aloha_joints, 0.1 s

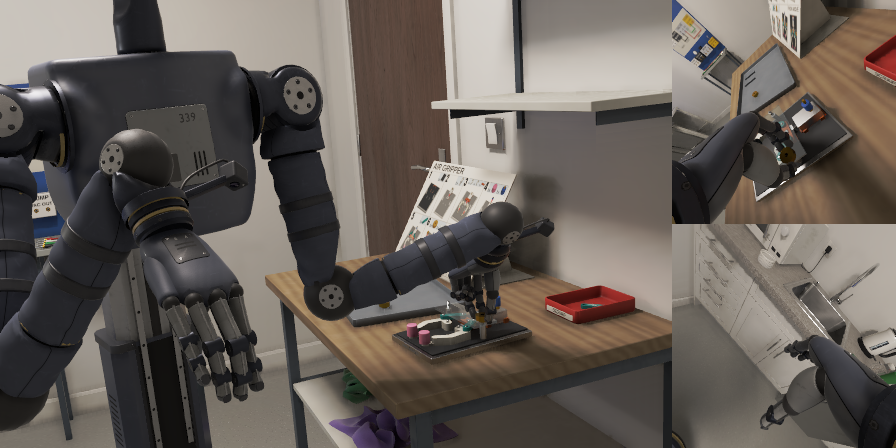R joints 27 13 -25 130 8 -115 30, 469 -134 262, 0 0 -100, 100 0 0, 96, tips 15 -12 123, 21 106 124, 4 106 125, -13 107 122, -28 104 102. L joints 10 -1 54 105 -49 -115 89, 209 531 68, 0 1 -100, 96 -30 0, 21, tips 15 -26 124, 24 -62 126, 6 -63 125, -10 -40 66, -22 -39 59. Torso joints 795. Base. Camera 1059 -403 524, -79 57 -20, 60 80 -9
[0.179, -0.016, 0.950, 1.841, -0.863, -2.012, 1.562, 0.22, 0.015, -0.026, 0.124, 0.024, -0.062, 0.126, 0.006, -0.063, 0.125, -0.010, -0.040, 0.066, -0.022, -0.039, 0.059, 0.470, 0.230, -0.430, 2.270, 0.145, -2.009, 0.530, 1.00, 0.015, -0.012, 0.123, 0.021, 0.106, 0.124, 0.004, 0.106, 0.125, -0.013, 0.107, 0.122, -0.028, 0.104, 0.102, 0.795, 0.000, 0.000, 0.000]

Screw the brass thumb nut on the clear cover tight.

[0.152, -0.024, 0.931, 1.867, -0.845, -1.986, 1.517, 0.21, 0.015, -0.025, 0.124, 0.023, -0.062, 0.126, 0.006, -0.059, 0.125, -0.010, -0.040, 0.065, -0.021, -0.039, 0.059, 0.470, 0.230, -0.430, 2.271, 0.146, -2.009, 0.529, 1.00, 0.015, -0.012, 0.123, 0.021, 0.106, 0.124, 0.004, 0.106, 0.125, -0.013, 0.107, 0.122, -0.028, 0.104, 0.102, 0.795, 0.000, 0.000, 0.000]
